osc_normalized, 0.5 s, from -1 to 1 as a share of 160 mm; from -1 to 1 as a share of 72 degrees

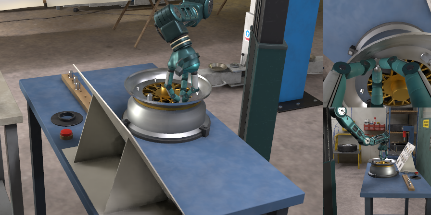R 215 518 131, 0 0 -100, 77 -64 1, 8, tips 0 -12 151, 11 6 151, -11 6 151. Base. Camera 265 2001 813, 1 -90 -44, -100 -3 4

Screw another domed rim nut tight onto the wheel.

[0.005, 0.002, 0.057, 0.001, 0.003, -0.533, 1.00, 0.000, -0.172, 0.112, 0.212, 0.125, 0.194, -0.206, 0.119, 0.193, 0.000, 0.000, 0.000]
